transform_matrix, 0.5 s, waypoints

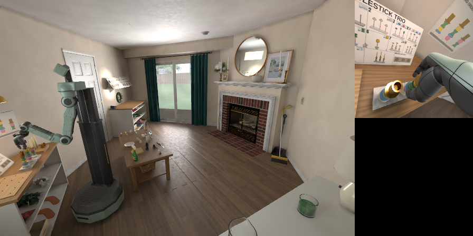R 282 -473 212, 0 -1 -100, -8 -100 1, 27, tips 19 24 148, 20 88 150, 8 52 90, -14 48 80. Base. Camera 1353 1292 853, -94 -16 -29, -15 99 -4
matrix: 0.997 -0.082 -0.004 0.282 -0.082 -0.997 -0.009 -0.473 -0.004 0.009 -1.000 0.212; gripper: 0.027; thumb: 0.019 0.024 0.148; index: 0.020 0.088 0.150; middle: 0.008 0.052 0.090; ring: -0.014 0.048 0.080
base: 0.000 0.000 0.000

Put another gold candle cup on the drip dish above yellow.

matrix: 0.999 -0.048 -0.004 0.127 -0.048 -0.999 -0.001 -0.575 -0.004 0.001 -1.000 0.205; index: 0.019 0.088 0.150
